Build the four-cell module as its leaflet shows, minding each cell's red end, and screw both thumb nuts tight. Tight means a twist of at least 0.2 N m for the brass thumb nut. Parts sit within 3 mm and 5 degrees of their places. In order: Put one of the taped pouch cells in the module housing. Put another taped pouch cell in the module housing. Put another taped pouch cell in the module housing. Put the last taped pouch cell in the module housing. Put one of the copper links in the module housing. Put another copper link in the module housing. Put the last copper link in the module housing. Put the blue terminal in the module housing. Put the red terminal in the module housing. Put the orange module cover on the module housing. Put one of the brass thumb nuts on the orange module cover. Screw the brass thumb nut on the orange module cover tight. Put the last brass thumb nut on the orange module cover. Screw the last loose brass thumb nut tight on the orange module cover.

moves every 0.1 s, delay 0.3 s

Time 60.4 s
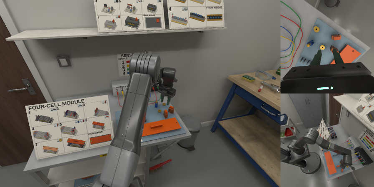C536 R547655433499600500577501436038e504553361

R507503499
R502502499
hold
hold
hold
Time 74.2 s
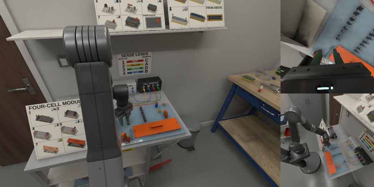C536 R475658389500600500564500577038e469526332

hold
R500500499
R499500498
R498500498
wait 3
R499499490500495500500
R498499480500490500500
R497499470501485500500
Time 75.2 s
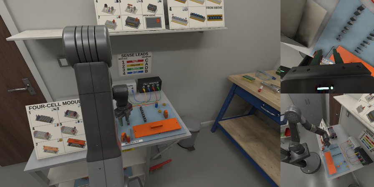C536 R475658389500600500564500577038e469526332

R496501466501483500500
R497508473500487500500
R498516485500493500500
R499519494500497500500
R500518498500499500462
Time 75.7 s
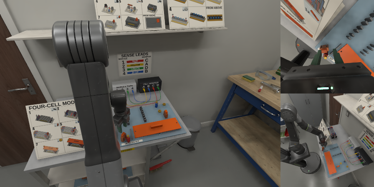C536 R474658378500600500547500588038e469523326

R500511499
hold
hold
hold
hold
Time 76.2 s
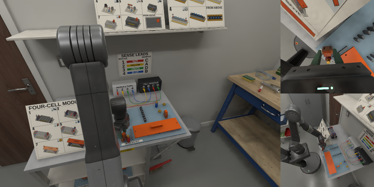C536 R473667374500600500541500591038e467526331

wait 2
R500490499
R500480501
R501474509500499500500
R502471520500498500500
R502469533500495500500
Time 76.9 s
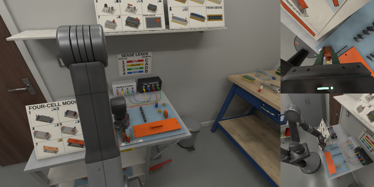C536 R473665374500600500541500591023e467525330

R502469542500492500500
R501470546500489500500
R499470546500487500500
R494469544501485500500
R489469543501484500500
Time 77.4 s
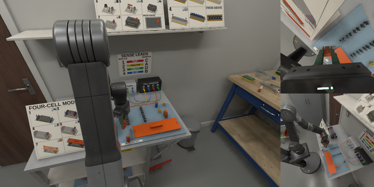C536 R474650388500600500534500594023e470523325

R479470538500483500500
R469471532500483500500
R459475522501484500500
R452480513501486500500
R448485505500489500500
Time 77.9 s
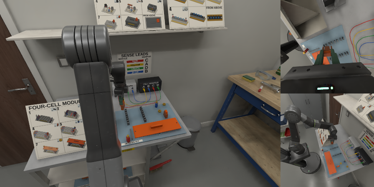C536 R469633412500600500506500600023e468527333

R446489500500492500500
R445493497501495500500
R446496495500497500500
R446498494500498501500
R446500493
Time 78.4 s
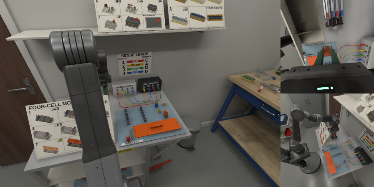C536 R442624419500600500481500598023e458529335

R446502492
R446504492
R447506492
R447508491
R448511491
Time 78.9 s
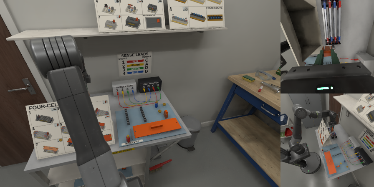C536 R412623416500600500478500598023e445533335

R449514491
R451519491
R454523492
R461529493
R471532495
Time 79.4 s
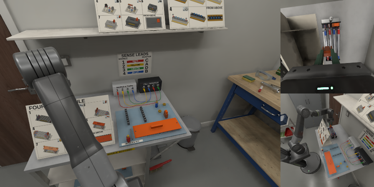C536 R383630412500600500478500598023e429542336

R484526497
R494517498
R500509499
R501505499
R501502500
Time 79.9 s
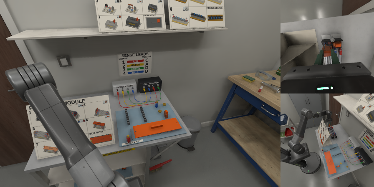C536 R364645409500600500478500598023e417554339

hold
hold
R502498499
hold
hold
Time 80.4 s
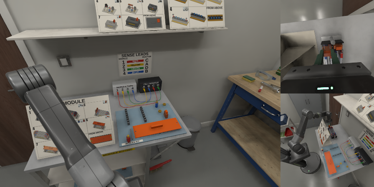C536 R363649408500600500478500598023e415556339

hold
hold
R502498500
R503498500
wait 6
R501504500500500499500
R501510500
R501514500
R501514499
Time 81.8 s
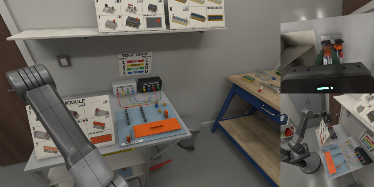C536 R363649409500600500478500598023e416556339

R501513499
R500511499
R501509499
R501506499
R501502499
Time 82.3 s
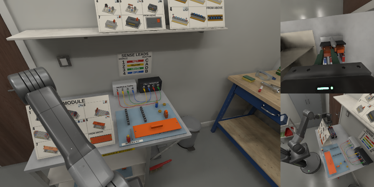C536 R363656409501600500478500598023e414559341

R501500499
hold
hold
R501500500500500500514
R501500500500500500512
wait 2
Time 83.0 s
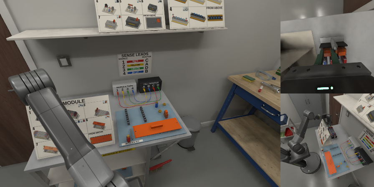C536 R363660409501600500478500598023e413560342

hold
hold
R502494499
R502485499
R503478500
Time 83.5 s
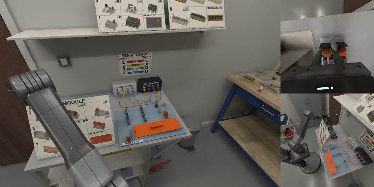C536 R363660409501600500478500598035e413561342

R507478502
R517482505
R532489511
R544493515
R550495517
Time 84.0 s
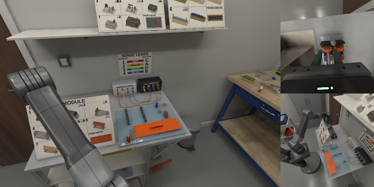C536 R364652409501600500478500598035e415557341

R553496516
R554497516
R554497515
R554498514
R554499513500499500504
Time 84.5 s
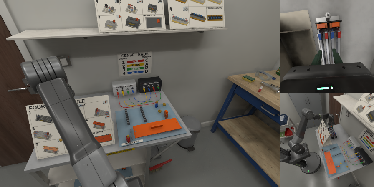C536 R387649417501600500478500598035e427550344

R554500512
R554499511
R555500510
R555500509500500500505
R554500508
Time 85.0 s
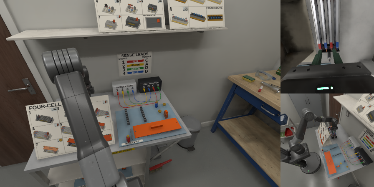C536 R416648425500600500477500597035e441545348

R554500507500501500497
R555501506
R555501505501500499500
R555501503
R555501501
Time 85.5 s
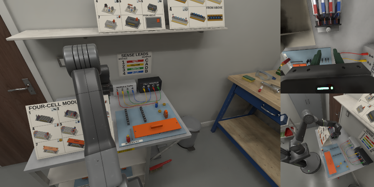C536 R446649431500600500478500598040e456542352

R555501501500500500500
R555501500
R555502498500500500504
R554502496
R554503495500500499500
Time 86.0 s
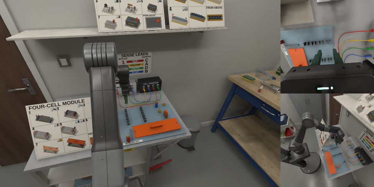C536 R477650433500600500478500597037e470542354

R554503494
R554503492500500500504
R554503491500500500504
R553504490
R552505488
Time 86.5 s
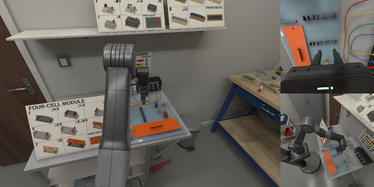C536 R507652431500600500478500597037e485543356

R551506487
R543506488
R530505490500500499503
R518505493
R509503496
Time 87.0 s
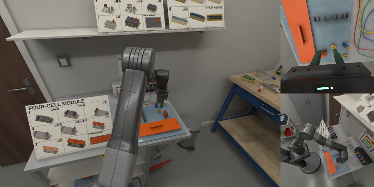C536 R537655426499600500478500597041e500546357

R504502498
R501501498501500500496
hold
hold
hold
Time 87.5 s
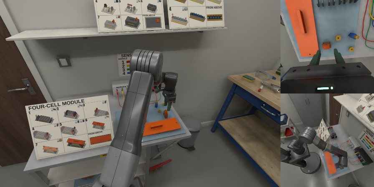C536 R547657423500600500478500597044e505549357

hold
hold
R500499499
hold
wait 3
R499499499
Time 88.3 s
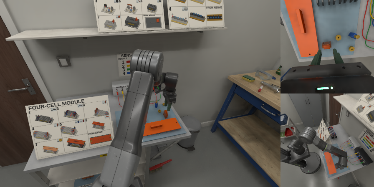C536 R547658423500600500478500597038e505548357

R497499498
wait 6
R500508499
R500516498
R500520498
R499518498
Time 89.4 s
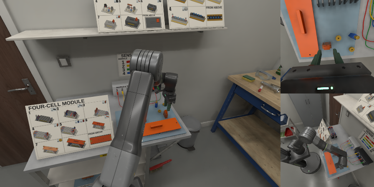C536 R546658423500600500478500597038e505548357

R499510499
hold
hold
R500499499500500500461
hold
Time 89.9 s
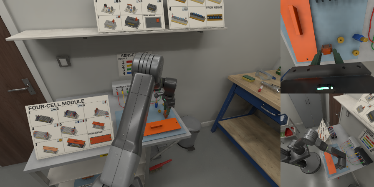C536 R546667423500600500478500597038e506552360

hold
hold
hold
hold
hold
hold
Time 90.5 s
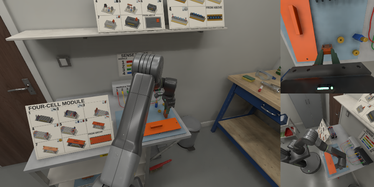C536 R546667423500600500478500597023e506552360

R498490499
R495481499
R484474500
R471471501
R459471501
R452472501
R450474501
R450476501
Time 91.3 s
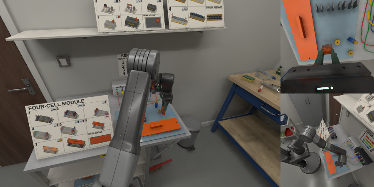C536 R540657423500600500478500597023e501546356

R449478501
R448479502
R448480501
R448481501
R447482501
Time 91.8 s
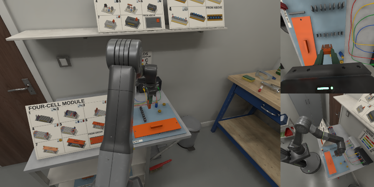C536 R513644425500600500478500597023e487537349

R447482501
R447483501
R447484501
R446485501
R446487500
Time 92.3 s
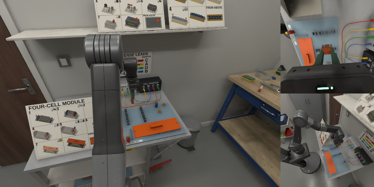C536 R484634426500600500478500597023e474533344

R446490500
R446493500
R445497500
R446503500
R449513500
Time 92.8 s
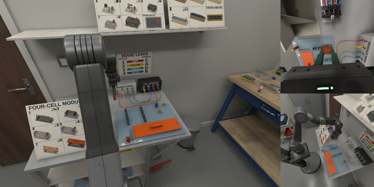C536 R454627427500600500478500597023e461533341

R455523500
R467534500
R479539499
R490532499
R497520499
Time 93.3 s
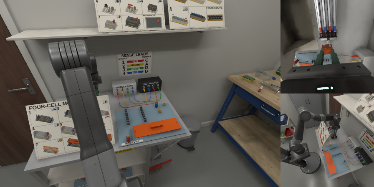C536 R426633427500600500478500597023e448539344

R501510499
R501505499
R501502499
hold
R501499499
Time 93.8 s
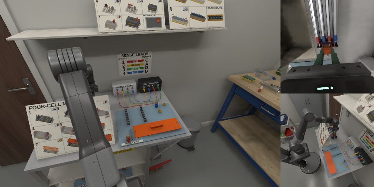C536 R419648427500600500478500597023e443545349

R501499499
hold
hold
hold
hold
hold
R501499499
hold
hold
R501498499
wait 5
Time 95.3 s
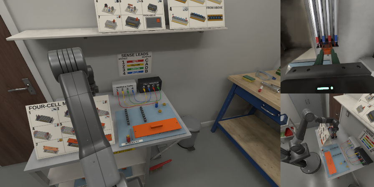C536 R420649427500600500478500597023e443545349

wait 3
R500504499
R500510499501500499500
R500514499
R500514499
R501513499
R502512499
R502509499
R501506500
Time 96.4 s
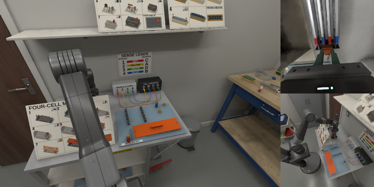C536 R420655427501600501478499597023e442547351

R500503500
hold
hold
R501500499500500500515
R501500499500500500512
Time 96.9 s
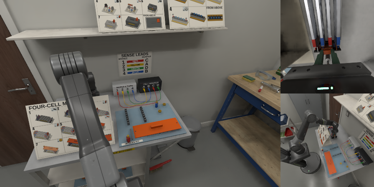C536 R420660428501600501478499597023e441549353

hold
hold
R500498499
R500490499
R501481499
R504477500500501500500
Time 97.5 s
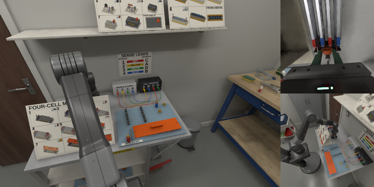C536 R420660427501600501478499597035e441549353

R510478501500502500503
R524485504500504500500
R539490506500506500500
R549495508500508500500
R553497509500509500496
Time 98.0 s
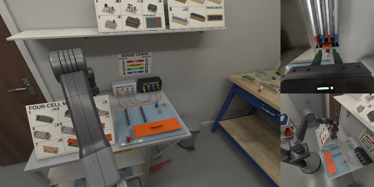C536 R422651428501600501479499598035e443546350

R554498509500509500500
R554498509500509500492
R554500509500509500500
R554501509500510500496
R554501509500510500500
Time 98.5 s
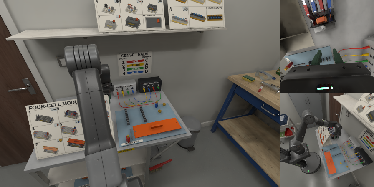C536 R447648433501600501494499600038e456543352

R554501509500509500500
R554503509500509500500
R554503509500509500500
R554503509500509499500
R553504509501509499503
